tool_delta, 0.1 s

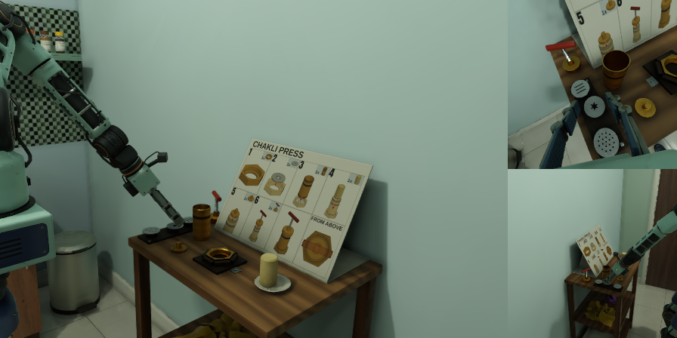R -217 444 1138, 52 81 27, 48 -1 -88, 60. Base. Camera 501, 1 25 97, 100 -4 0

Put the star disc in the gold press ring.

R493501508500500500500
